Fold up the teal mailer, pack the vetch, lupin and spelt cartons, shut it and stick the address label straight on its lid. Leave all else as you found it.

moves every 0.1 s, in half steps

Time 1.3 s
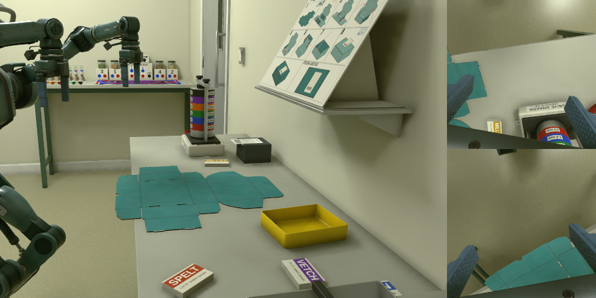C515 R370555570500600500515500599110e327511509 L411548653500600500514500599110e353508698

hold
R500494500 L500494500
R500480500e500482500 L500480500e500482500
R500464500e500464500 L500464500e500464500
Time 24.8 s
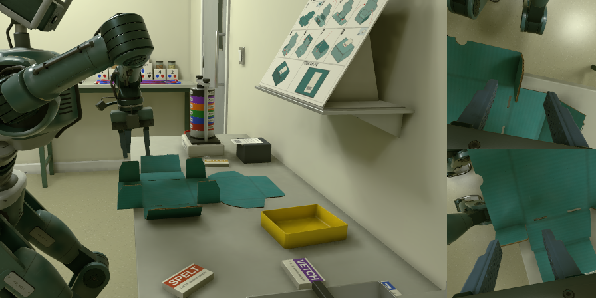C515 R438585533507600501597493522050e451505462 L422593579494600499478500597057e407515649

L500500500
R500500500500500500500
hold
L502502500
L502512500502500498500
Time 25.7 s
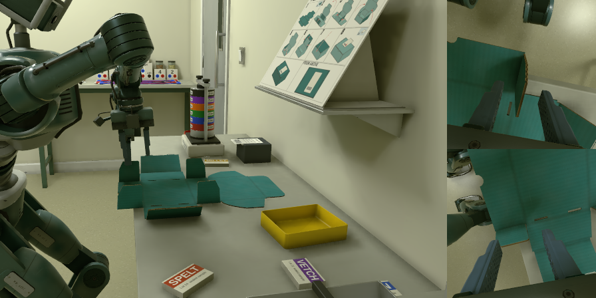C515 R438585533507600501597493522050e451505462 L423605579503600501478499597042e411519647

L498570498502500486497e526532485
L500546498501500490500e517524490
L500522500501500494500e509514493
L500508500
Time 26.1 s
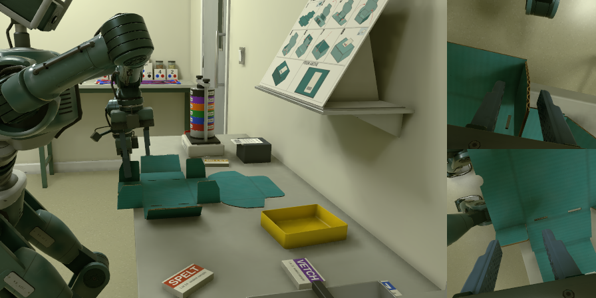C515 R438585533507600501597493522050e451505462 L423614579510599503478500597040e415525644

hold
L500500500
L500500500500500500460
hold
L500500500
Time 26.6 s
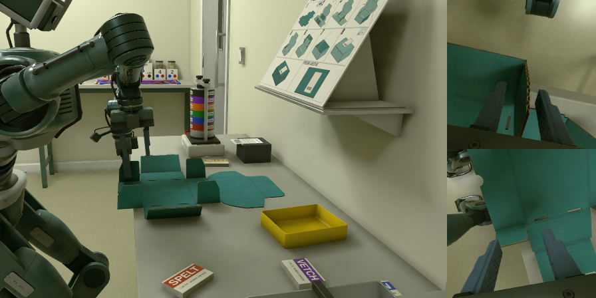C515 R438585533507600501597493522050e451505462 L423614579510599503478500597032e415525644

hold
hold
hold
hold
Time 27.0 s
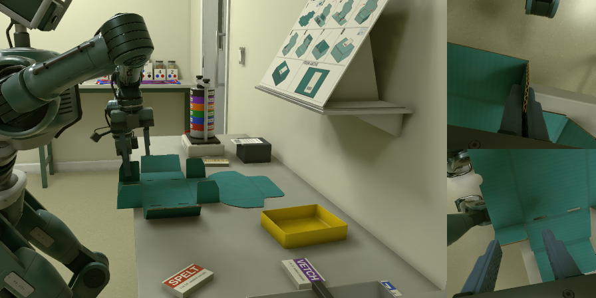C515 R438585533507600501597493522050e451505462 L423614579510599503478500597003e415525644

hold
hold
hold
R498506498500500498500 L504496501498500514500
R496514499501500496500 L506490503493500527500
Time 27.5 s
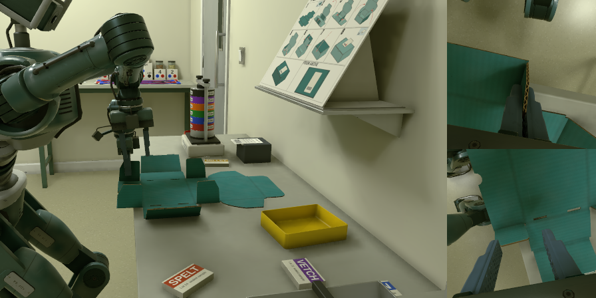C515 R438585532507600501597492522050e451505462 L423613579507600502478499598002e414525644

R496518499501500496500 L508488503492500533500
R496516499501500496500 L508490503492500535500
R496516497501500496500 L508492501492498535500
R496516497501500496500 L508492503492498535500
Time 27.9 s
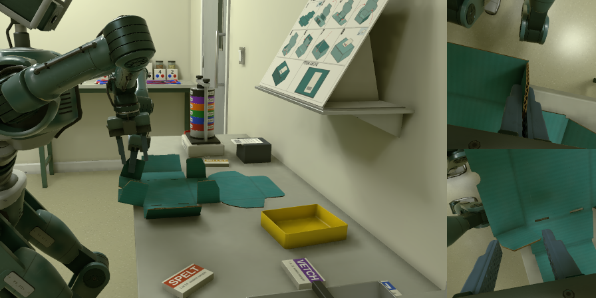C515 R437589532511599503597489522050e452506463 L425611579482598496478500598002e413526646

R494516499501500496500 L510492503492500535500
R494516499500500496500e501496512 L510494503493500537500
R496516499499500494500 L510494503493500537500
R496516499501500494500 L510496503493500537500
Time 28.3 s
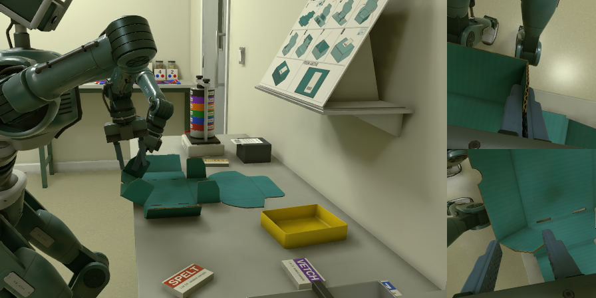C515 R436592532515599503596485522050e452506466 L427609580456589490478500597002e415530645

R496516499501500496500 L510496503494500535500
R496516497501500496500 L510496503493500537500e521528477
R496516497501500496500 L510498503493500537500e523530473
R494516499501498496500 L512498502492500535500e525530471
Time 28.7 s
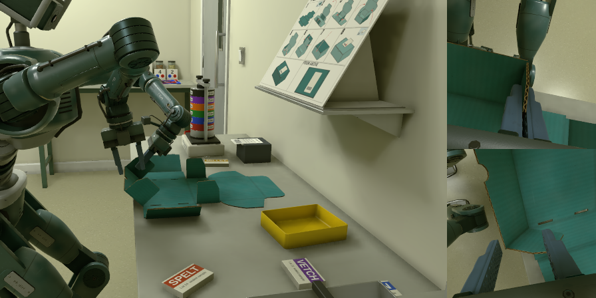C515 R435596531518598504596482522050e453507467 L430608580435574485478500597002e419536640

R496518499501500496500 L512500502494500535500
R498520498501500496496 L512498502494500533500
R504540500500500496500 L506500503497500521500
R510562501500500498486 L502502502499500508500
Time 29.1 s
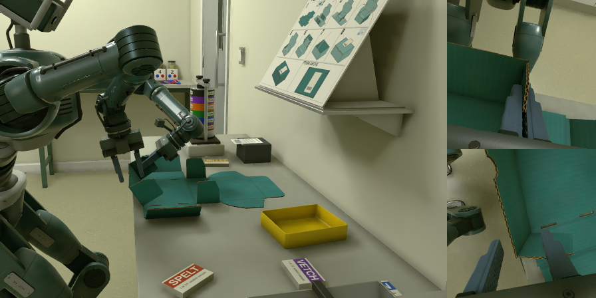C515 R435603531521598505595479522041e455511470 L432607581423561482477500597002e423542635

R514570502e519544524
R514562502500500500483
R508536501
R502514500
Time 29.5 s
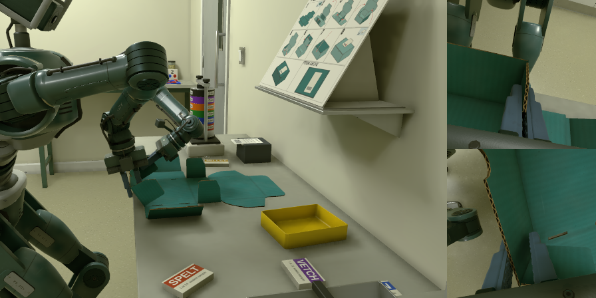C515 R437613531520598505595479522020e458519474 L432608581423561482477500597002e423542635

hold
R500500502500500500488
hold
hold
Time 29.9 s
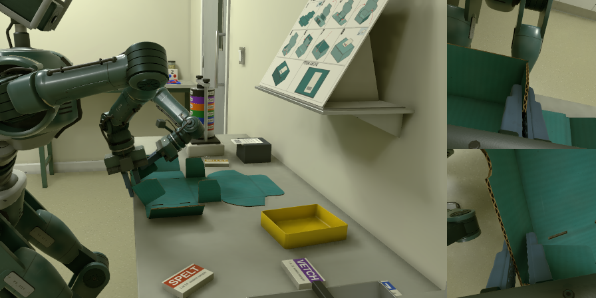C515 R437613532522597505595477523013e458519474 L432607581421559482477499597002e423543634

hold
R500502498499502504493 L500500498500500496513
R500500498499502506493
R496504497 L502500500500500496522
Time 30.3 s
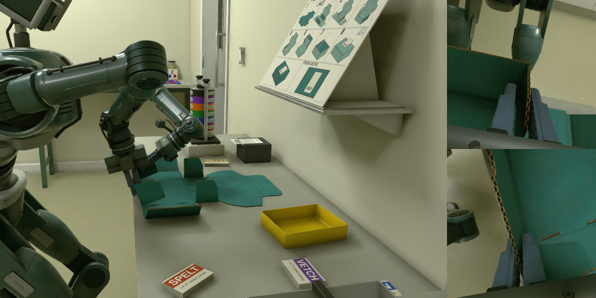C515 R438612532522597505595477522005e458518474 L432607581422560482477500597020e423543635

L502500500
hold
R496504499499500504490
L502498500
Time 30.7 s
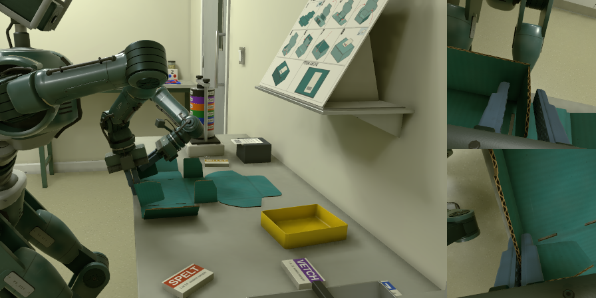C515 R438612532522597505595477522003e458518474 L432607581422560482477500597031e423543635

R489506495499500508500 L506482503
R483506494498500512500 L515458504502500500510
R475506493496500517500 L525428505509492495500
R467506492495502523500 L531412504518482486514
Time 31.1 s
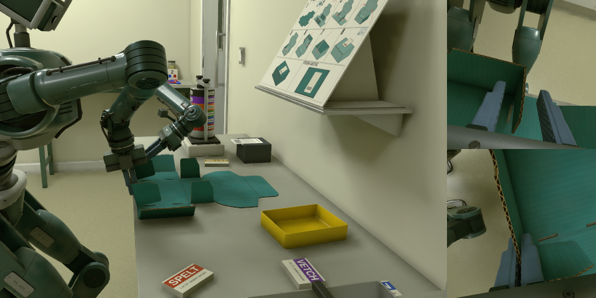C515 R435612531516599503596483523003e458518473 L436597582425563482473496596044e423538635

R463506491495502525500 L523432503537466473500e477414523
R461508491495500525500 L508466501552452463503
R469508492497500521500 L498490498555442459500
R477508495498500516500 L498496498551436455503
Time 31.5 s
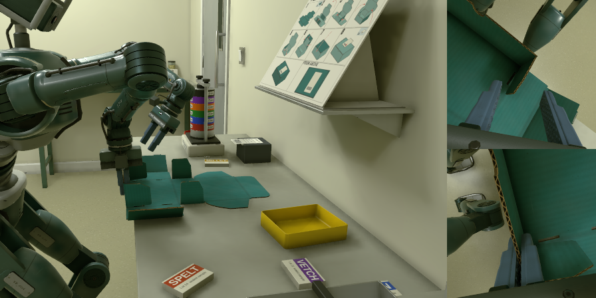C515 R429612530504600500597496523003e458519472 L437590582451586486438477575051e416521641

L498498500545432454500e458424515
R492508497501500508500 L496496500538428453503
L496496499528426452500e456422500
L496496499522424451503
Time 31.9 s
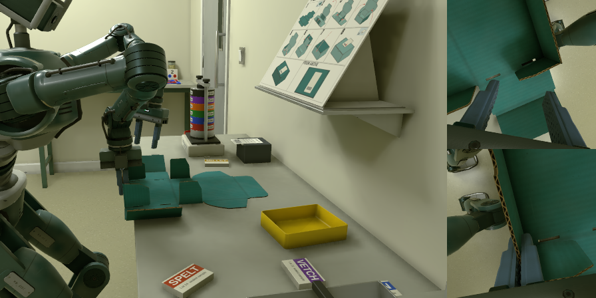C515 R429612529503600499597498523002e458519472 L436589582489599494405491529057e407505642

L498496498516428452500
L496498499510432454500
L496498500505444463500e487458473
L498498500502460471500e496484486
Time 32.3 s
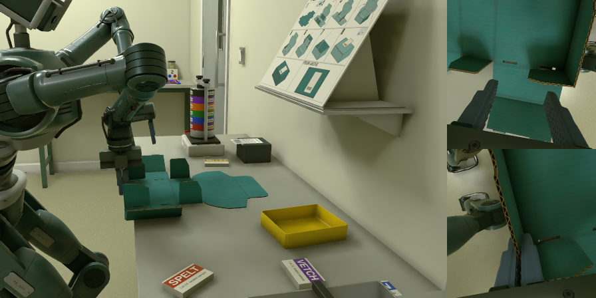C515 R429612529503600500597498523002e458519472 L436589582520598504403521486057e402492637

L500498500500476482500
hold
L502500500500496498500
L502500500
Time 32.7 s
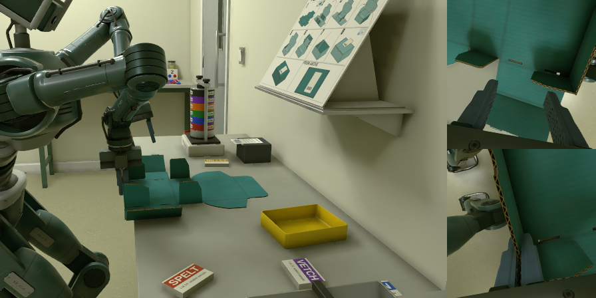C515 R429612529502600500597498523002e458519472 L436588582526596505406526478057e402491636

hold
L500500500
L498510502e509518509
L498524502e520536516
L499544504500498502500e532546512
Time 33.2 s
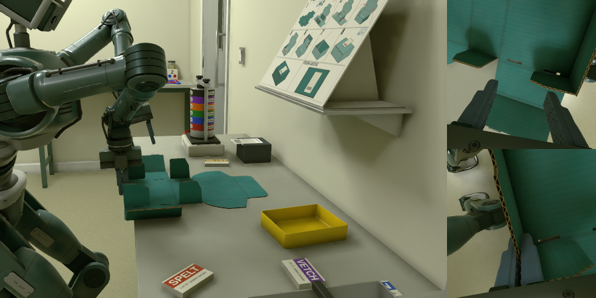C515 R428612529502600500597498523002e458519472 L435591582525597506406526478057e404495638

L499560504e538562511
L499552504502498500500e532556510
R494508499501502506515 L498530502
L500512500
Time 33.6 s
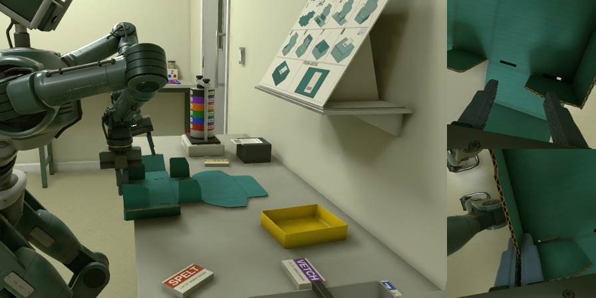C515 R428612529501600499597499523007e458520472 L435600583525597507406526477056e410504640

L498510500500500500503
hold
R500498500500500500504 L498508498
R500484500
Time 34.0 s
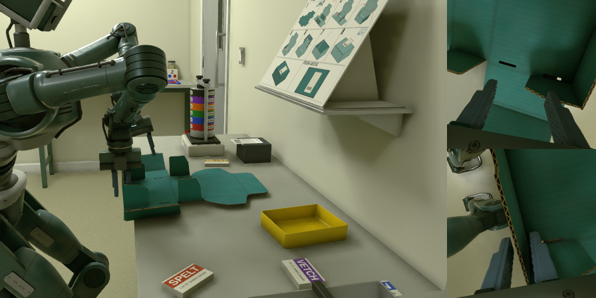C515 R428612529500600500597500522021e458520471 L435600583525597507406526477058e410504640

R500464500500500500510e491470491
R510436501499508504500 L498508500
R522410501495522511506
R540420499491544521500
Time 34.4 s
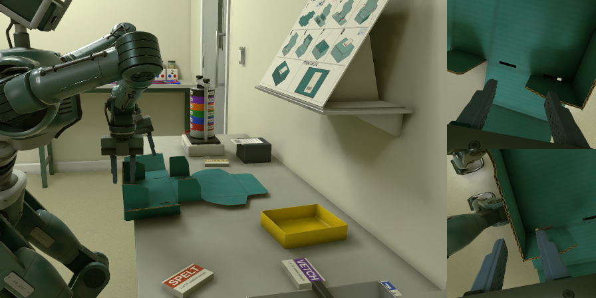C515 R430600529497600498599503515036e455512466 L435600582525597507406526477058e410504640

R558452499484566530505
R572476499476580535500
R577484500470582536505
R577492502466580533500e514518534
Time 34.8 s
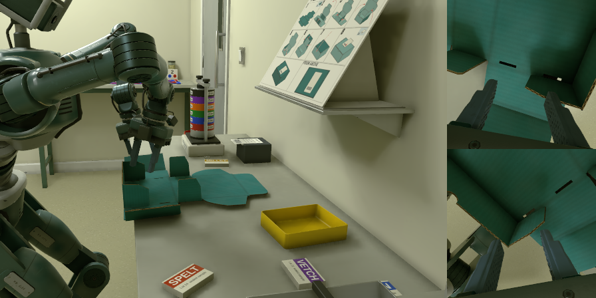C515 R444592529471595491589524462046e455514463 L435600582525597507406526477058e410504640

R577504504460578531505e519524554
R577512506453574530500e521532570
R575518507449570529500
R573528507451560524500
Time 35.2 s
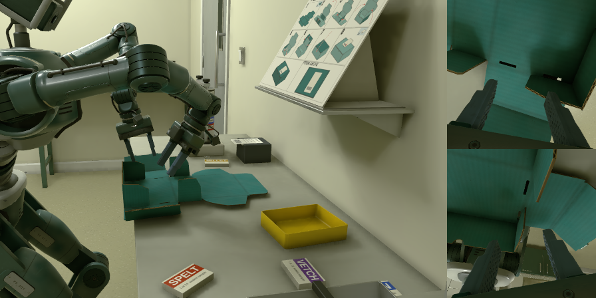C515 R460594531444581485549518415051e459521477 L435600582525597507406526477058e410504640

R567542508458546517500
R562554508467534512490
R554570509481518506500
R547582508492506501492
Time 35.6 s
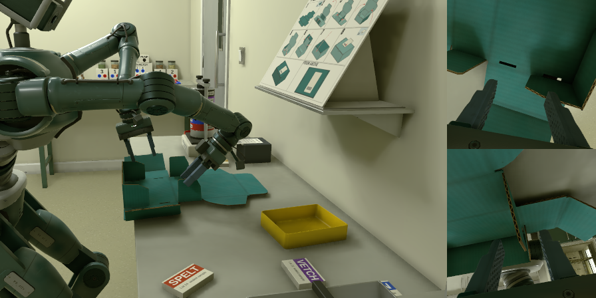C515 R473605533431570483524500403041e460538494 L435600582525597507406526477058e410504640

R533564506
R518536502502500498460
R508516501
hold
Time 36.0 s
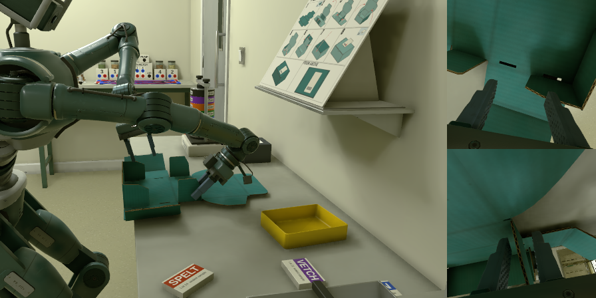C515 R477614534431571483524500403022e457548503 L435600582525597507406526477058e410504640

hold
hold
hold
hold
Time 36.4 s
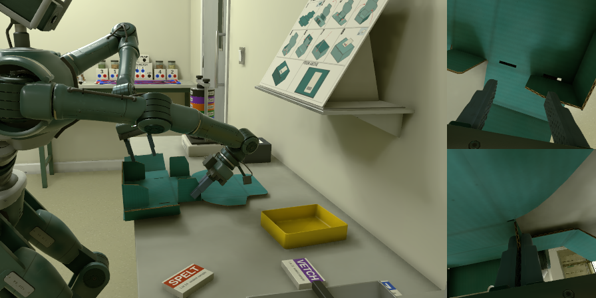C515 R477614534431571484523501403002e457549503 L435600582525597507406526477058e410504640

hold
R501496496500498488500
R499492494503498477500
R497488494506498469500
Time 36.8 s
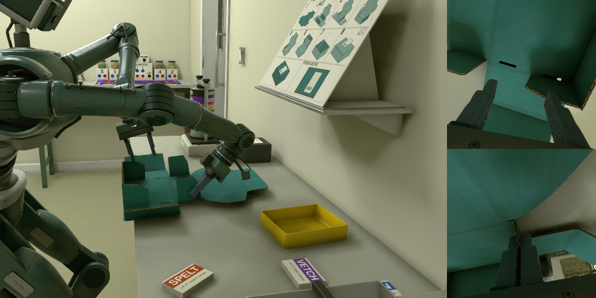C515 R476613534438577486523500403002e459542497 L435600582525597506406526477058e410504640

R495488493508498465500e511430424 L498508500500500500500
R493488495507498461500e503432429
R493490495507498459500e496436436
R491490495509496459500 L498508502
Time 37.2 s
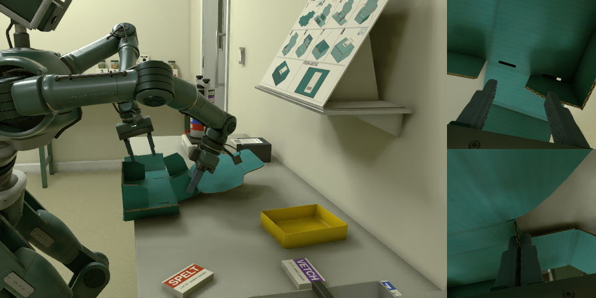C515 R474610533461592491523500403002e460529482 L435600582525597506406525477058e410505640

R489492493509496459500e489448443
R487492494509498459500e489464445
R487494496507498459500
R489494495507496459500
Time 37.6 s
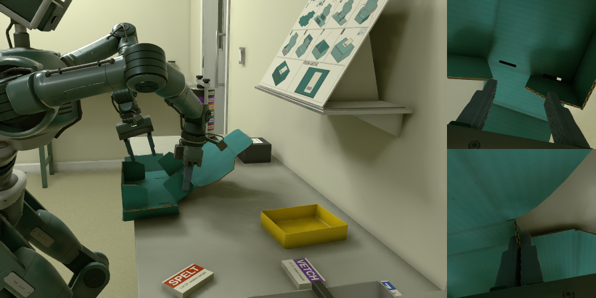C515 R472608533485599497523500403002e458519471 L435600582525597506406525477058e410505640

R487496496507496461500e487468473
R485496494507498461500e488480471
R485498494507498461500e491490475
R485500496507498461500e495502478
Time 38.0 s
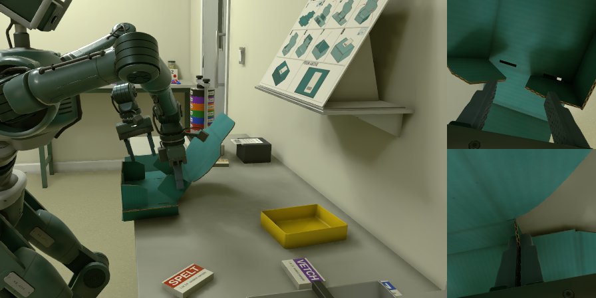C515 R468607532516599505523501403002e455514465 L435600582525597506406526477058e410505640

R485502496505498461500e500506484
R487502496505498461500e504520485 L500508502
R489504495505498463500e507532491 L502508502
R496504497507498461500e508530501 L508508503
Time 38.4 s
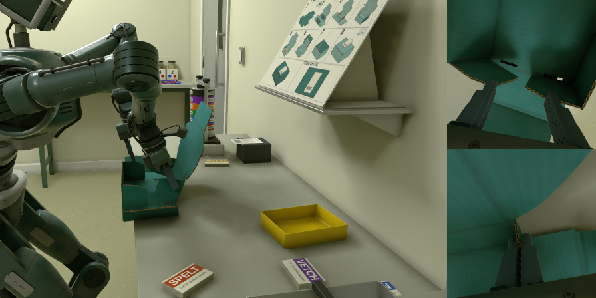C515 R465607531542590511524501403002e455518461 L436600582525597506406525477059e410504640

R502504500507500461500 L515508504e503514506
R510504501507500461500 L521508507e503524512
R516506502507500459500 L530508510e502528516
R521504503507500463500 L532510512500500504500
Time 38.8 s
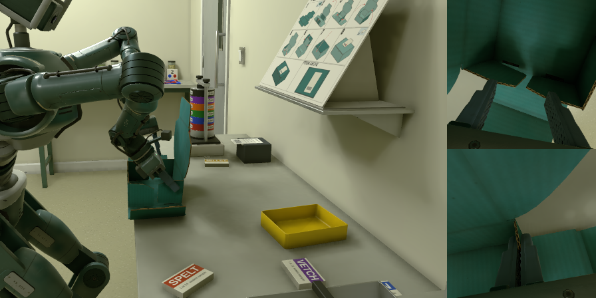C515 R466608531564575516525500403002e457524465 L440600583524597506406524477059e410508642

R525502505 L532512512498500516500
R529500504 L532516510495500527500
R527498505 L525518509494500533500
R519500504 L517516508494500529500
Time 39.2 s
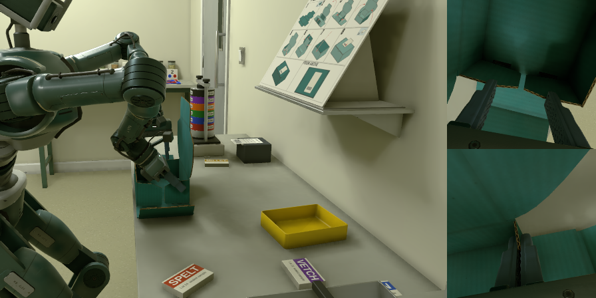C515 R471608533568572517525500403002e458526466 L446602585503600501403503476059e411512643

R512500500 L509512505
hold
L500510502
L500510502500500502500
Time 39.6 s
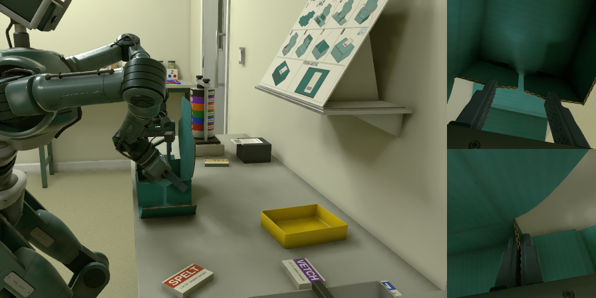C515 R472608533568571517525500403002e458527466 L446602585501600500403501476059e412514643

hold
hold
R502500500500502500518
hold
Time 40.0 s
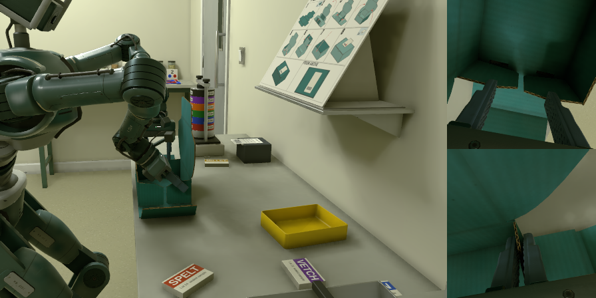C515 R472608532568571517524500403012e458527466 L446602585500600500403500476059e412514643

hold
hold
R496496499501500506504
R483482492499500520500e489464477
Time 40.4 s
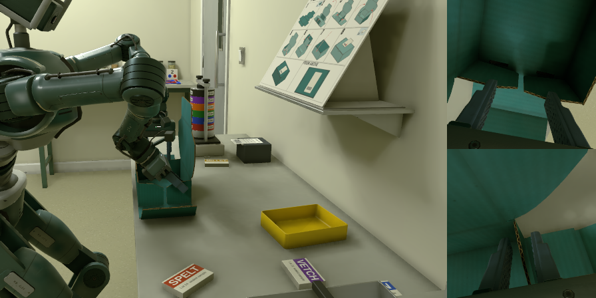C515 R471607532566573517524501403024e458526465 L446602585500600500403500476059e412514643

R471464481499498536504e473440449
R462450467505496552500e452442403
R456442453512494561493e433474365
R468446438523492558500
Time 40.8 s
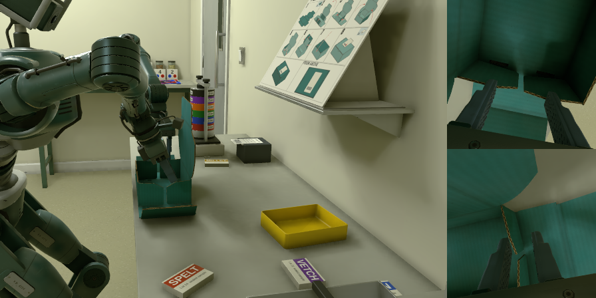C515 R463596524535591522525514404022e449516447 L446602585500600500403500476059e412514643

R487462425536492544500
R501474411542494533489
R509486398541496523500
R516502385536498514488
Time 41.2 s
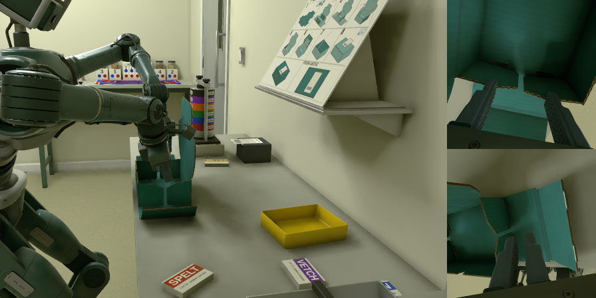C515 R464591505515586549522546414006e423528416 L446602585500600500403500476059e412514643

R518526385529502504500 L500510502
R516552401522502501500
R509586446516502498500
R502606486510502499500
